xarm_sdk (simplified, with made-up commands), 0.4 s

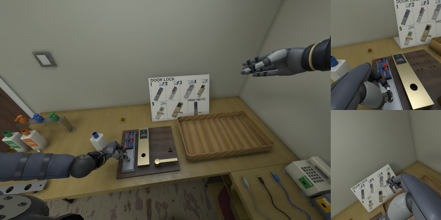R 583 -125 1298, 13 84 -52, 95 -26 -19, 96, tips 15 -12 123, 21 106 124, 4 106 125, -13 107 122, -28 104 102. L 393 300 885, 25 -43 -87, -87 -49 -1, 0, tips 15 -38 124, 16 -56 125, 7 -45 63, -10 -42 56, -22 -42 51. Camera 131 22 1472, 72 19 -67, 26 -97 0
right.set_servo_cartesian([582.6, -125.1, 1298.4, -160.5, -56.2, 58.2])
right.set_gripper_position(850)
right.move_thumb(14.9, -12.0, 123.1)
right.move_index(21.1, 105.6, 124.2)
right.move_middle(3.9, 106.3, 125.3)
right.move_ring(-12.5, 106.7, 121.6)
right.move_little(-28.1, 104.3, 102.2)
left.set_servo_cartesian([392.8, 299.5, 885.3, -179.1, -29.7, -61.2])
left.set_gripper_position(0)
left.move_thumb(15.1, -37.7, 123.9)
left.move_index(16.3, -56.0, 125.4)
left.move_middle(6.8, -45.0, 63.0)
left.move_ring(-10.0, -42.5, 56.1)
left.move_little(-21.8, -41.8, 50.9)

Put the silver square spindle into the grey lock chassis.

right.set_servo_cartesian([582.6, -125.0, 1298.3, -160.5, -56.2, 58.2])
left.set_servo_cartesian([392.8, 299.5, 874.7, -179.1, -29.7, -61.2])
left.move_thumb(15.9, -45.6, 121.7)
left.move_index(17.7, -47.0, 122.3)
left.move_middle(6.7, -44.5, 63.2)
left.move_ring(-10.2, -41.9, 56.4)
left.move_little(-21.4, -41.8, 50.8)
